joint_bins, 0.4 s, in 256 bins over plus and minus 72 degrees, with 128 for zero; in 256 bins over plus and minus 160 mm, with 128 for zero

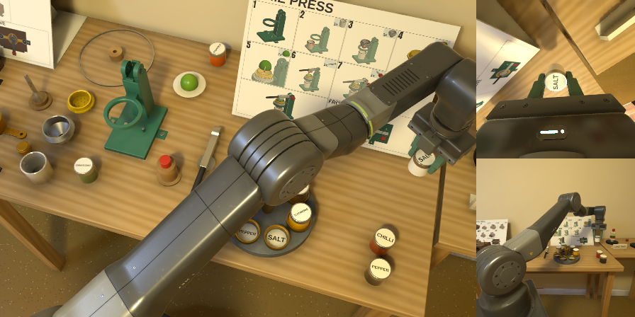R joints -22 72 20 0 89 -1, 782 217 99, -1 0 -100, 38 -92 0, 41. Torso joints 481. Base. Camera 296 -161 957, 12 48 -87, 97 -26 0

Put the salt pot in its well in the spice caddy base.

126 107 167 128 110 130 67 128 128 128 128
